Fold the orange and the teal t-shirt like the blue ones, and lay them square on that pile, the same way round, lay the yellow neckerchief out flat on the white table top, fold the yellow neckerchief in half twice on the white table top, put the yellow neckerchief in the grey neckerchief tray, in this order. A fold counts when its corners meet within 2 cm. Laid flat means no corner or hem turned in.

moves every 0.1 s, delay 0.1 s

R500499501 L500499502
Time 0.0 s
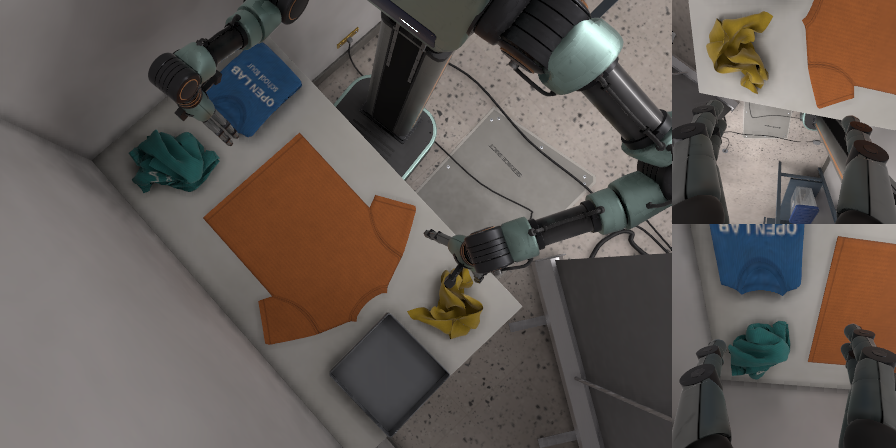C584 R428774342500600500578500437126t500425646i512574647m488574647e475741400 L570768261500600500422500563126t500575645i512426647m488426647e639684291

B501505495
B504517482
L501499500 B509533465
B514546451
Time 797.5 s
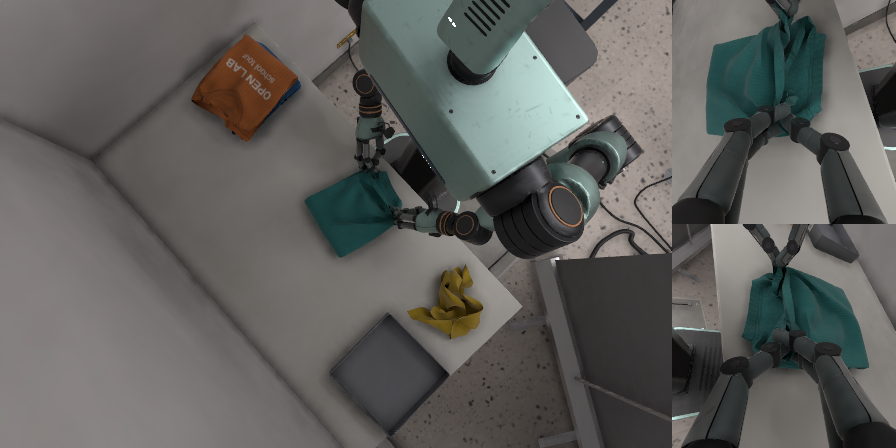C584 R528819322505559420424450458000t500500644i512495644m488506648e573727397 L546819290438574525576550542000t500505646i512499647m488493647e634723309

hold
L502501500
R502502500500500501500 L502502500
R503503501499500502500 L503503500500500501500
R504505501499500503500 L503505500499500503500
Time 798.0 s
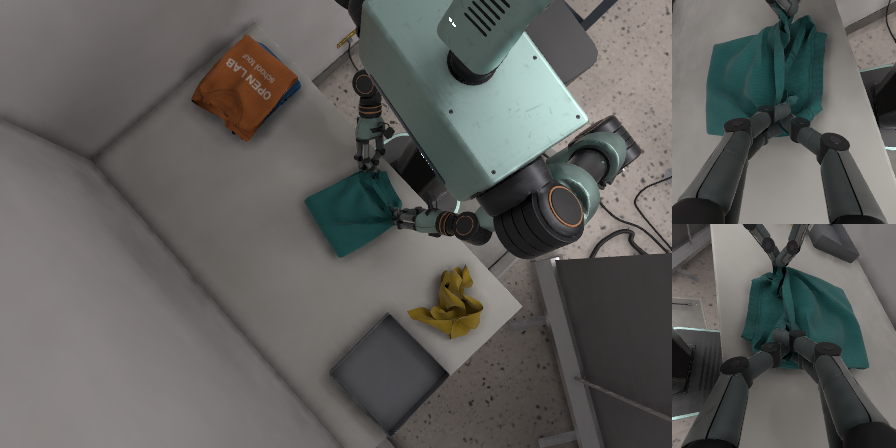C584 R528819322505559420424450458000t500500644i512495644m488506648e573727397 L546819290438574525576550541000t500505646i512499647m488493647e634723308

R505507502499500504500 L504508501498500504500
R505508502498501505500 L505509502497500504500
R505509502498501505500 L505509502497500505500
R505509502499501504500 L505509501498500504500
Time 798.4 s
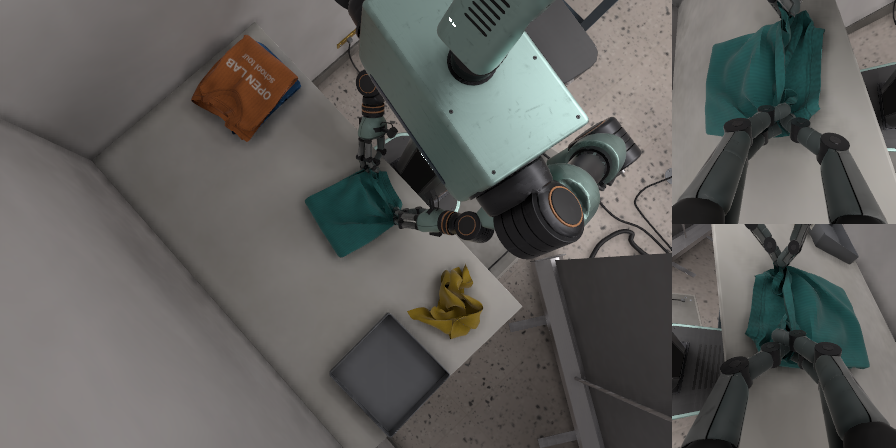C584 R529822323502558418427445460000t500500644i512495644m488506648e573727397 L547821291434572523574554540000t500505646i512499647m488493647e634724308

R504507501499500503500 L504507500499500503500
R503504501499500502500 L503504500499500502500
hold
hold
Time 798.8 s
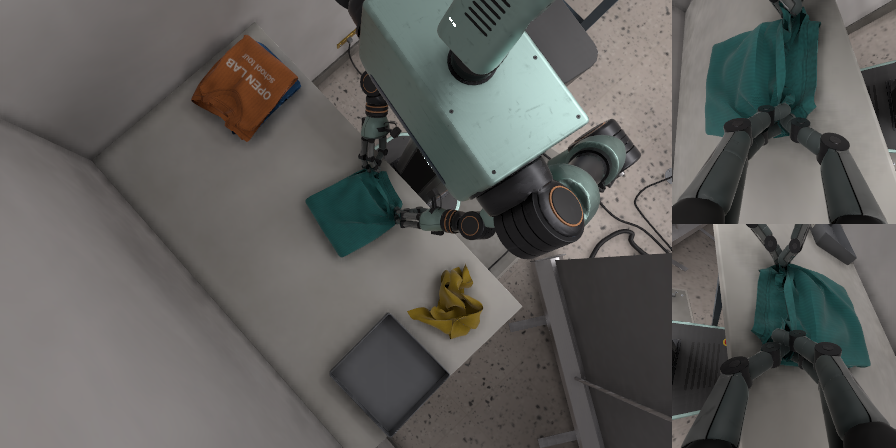C584 R530824324499556417429441461000t500500644i512495644m488506648e573728397 L548823291431569521571559539000t500505646i512499647m488493647e634724307

hold
hold
R503501500t500506496i500499499m500491495 L503501500t500488493i500508495m500510495
R503500500t500493500i500512502m500503498 L504501501t500502497i500495498m500498498
R504500501t500478502i500523503m500516499 L504501501t500518499i500481499m500485499
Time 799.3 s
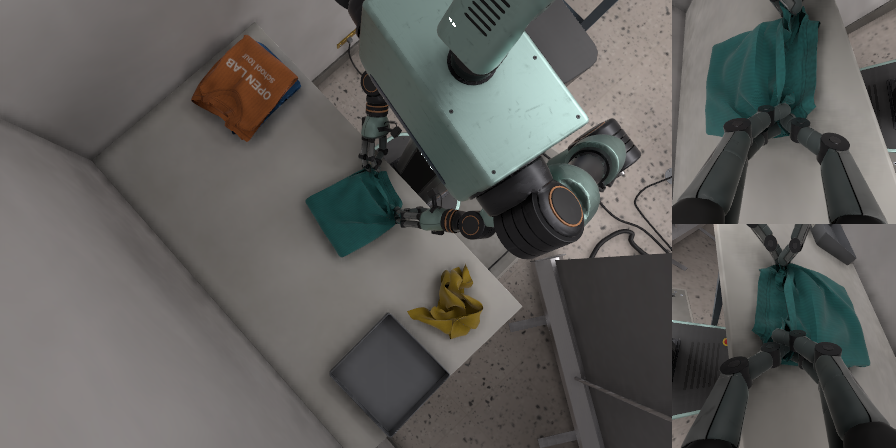C584 R530824324499556417429441461000t500500643i512496644m488506647e573728397 L548823291431569521571559539000t500505646i512499647m488492647e634724307

R504500501t500473502i500529503m500521499 L504501501t500523500i500477500m500481500
R504500501t500470503m500521500 L504500501t500523501i500477501m500481501
R504500501t500484501i500520502m500511500 L504500501t500512500i500487500m500490500
R504500501t500495500 L504500501t500504500i500494500m500496500
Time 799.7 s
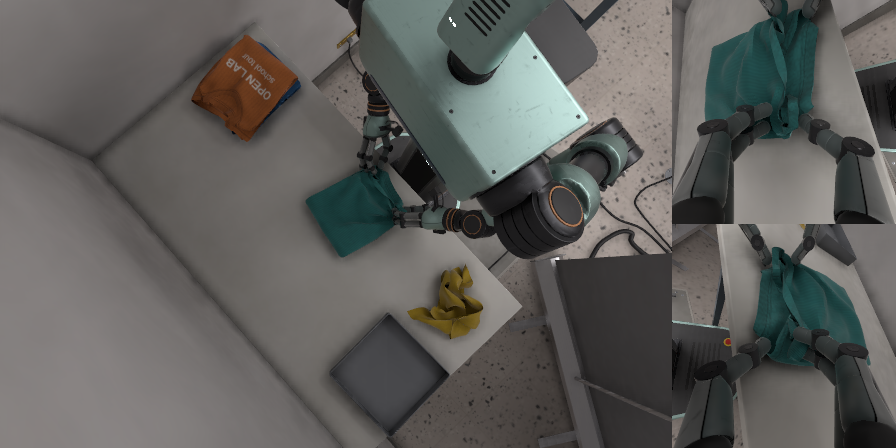C584 R531824324499556417429441461033t500473645i512521646m488526646e573727397 L549823292431569521571559539034t500527645i512477647m488475647e635723307

R504500501 L504501501
R504500501m500499500 L504501501
L505501501t500499500
R504500501 L505500501
